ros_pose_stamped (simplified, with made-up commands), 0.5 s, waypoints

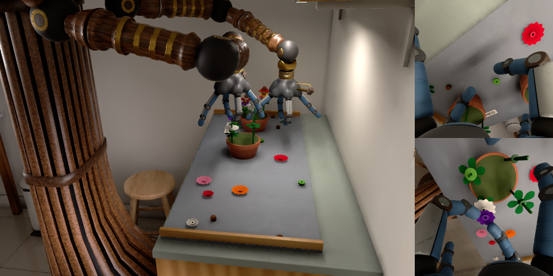R 521 105 1014, 0 -1 -100, 42 -91 1, 27, tips 0 -22 163, 121 0 174, -1 24 163, -121 0 174. L 723 253 957, 0 0 -100, 18 -98 0, 57, tips 0 38 169, 144 0 159, 0 -38 169, -145 0 157. Base. Camera 631 -1174 1511, -15 90 -41, 99 15 -3
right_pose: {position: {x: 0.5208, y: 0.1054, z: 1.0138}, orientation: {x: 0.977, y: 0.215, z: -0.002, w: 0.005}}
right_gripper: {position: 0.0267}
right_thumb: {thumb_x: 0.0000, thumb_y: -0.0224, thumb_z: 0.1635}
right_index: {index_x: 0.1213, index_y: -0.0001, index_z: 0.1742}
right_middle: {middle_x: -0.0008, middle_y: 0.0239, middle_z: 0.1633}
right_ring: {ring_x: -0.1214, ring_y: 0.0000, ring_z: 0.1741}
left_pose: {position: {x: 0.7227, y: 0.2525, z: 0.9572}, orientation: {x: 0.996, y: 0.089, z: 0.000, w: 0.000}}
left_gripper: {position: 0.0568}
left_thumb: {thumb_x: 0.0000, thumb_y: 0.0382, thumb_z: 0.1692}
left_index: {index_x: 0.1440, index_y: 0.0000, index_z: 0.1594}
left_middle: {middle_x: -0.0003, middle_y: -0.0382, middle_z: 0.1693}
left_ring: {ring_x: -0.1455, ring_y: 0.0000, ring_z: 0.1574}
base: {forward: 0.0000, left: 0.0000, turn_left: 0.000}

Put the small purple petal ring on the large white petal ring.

right_pose: {position: {x: 0.5208, y: 0.1054, z: 1.0098}, orientation: {x: 0.976, y: 0.216, z: 0.000, w: 0.002}}
right_gripper: {position: 0.0121}
right_thumb: {thumb_x: 0.0000, thumb_y: -0.0194, thumb_z: 0.1613}
right_index: {index_x: 0.1298, index_y: -0.0001, index_z: 0.1697}
right_middle: {middle_x: 0.0002, middle_y: 0.0194, middle_z: 0.1608}
right_ring: {ring_x: -0.1296, ring_y: 0.0000, ring_z: 0.1697}
left_pose: {position: {x: 0.7233, y: 0.2518, z: 0.9568}, orientation: {x: 0.996, y: 0.089, z: 0.000, w: 0.000}}
left_gripper: {position: 0.0562}
left_thumb: {thumb_x: 0.0000, thumb_y: 0.0376, thumb_z: 0.1683}
left_index: {index_x: 0.1461, index_y: 0.0000, index_z: 0.1575}
left_middle: {middle_x: -0.0003, middle_y: -0.0391, middle_z: 0.1698}
left_ring: {ring_x: -0.1446, ring_y: 0.0000, ring_z: 0.1582}
base: {forward: 0.0005, left: 0.0000, turn_left: -0.001}
